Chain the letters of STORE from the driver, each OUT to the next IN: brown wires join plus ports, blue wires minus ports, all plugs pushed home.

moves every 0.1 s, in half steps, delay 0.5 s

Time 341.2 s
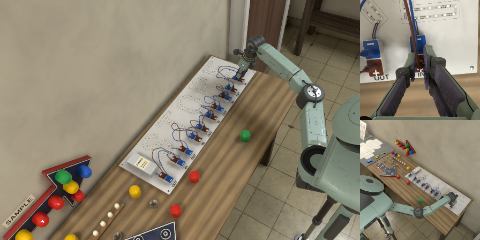C551 R561806570478596518563500578010e623765485

R500528500
hold
hold
R500512500
R500498500
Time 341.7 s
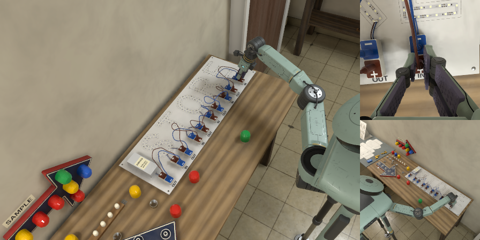C551 R561808570477596519563500578010e624766485

R500496500
hold
hold
R500496500500500500510
R500496500500500500506
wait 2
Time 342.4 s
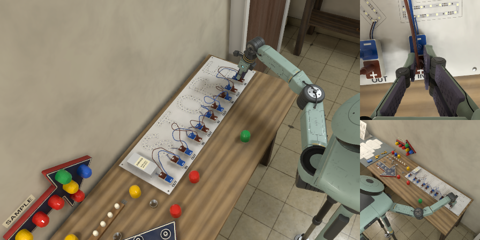C551 R561808570478596518563500578010e624766485

R504492499
R509474495
R515448488
R523424481
R532410473501500502533
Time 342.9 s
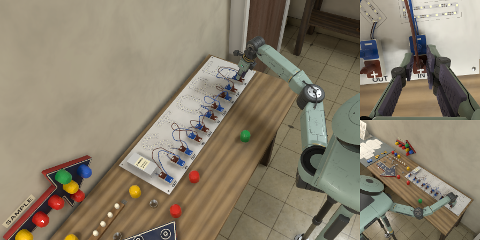C551 R561807570478596518563500578021e624766485

R541408467501498504500
R547416455502496506500
R549430437504494505500
R548444424505492507500
R547450416503492507500e588502456
